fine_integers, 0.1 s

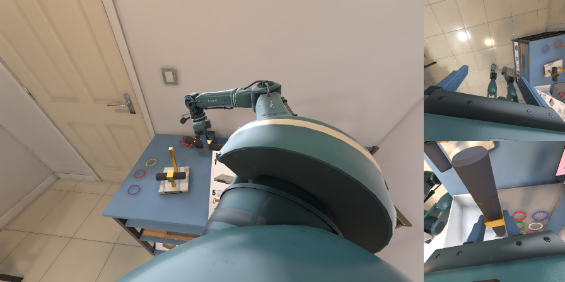R 360 -509 198, -37 9 -92, 40 -88 -25, 38. L 527 218 500, 0 0 -100, 0 -100 0, 110. Base. Head -59 40. Camera 73 -73 645, 39 -66 -64, -86 -51 0
35995,-50901,19831,-28394,-6738,5150,3789,52715,21759,50033,-31406,-17,-9,11000,0,0,0,-10337,6910

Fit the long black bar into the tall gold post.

40259,-47863,22034,-28528,-7110,5265,43,52695,21782,50020,-31411,-19,-3,11000,-4,-5,-5,-10311,6906
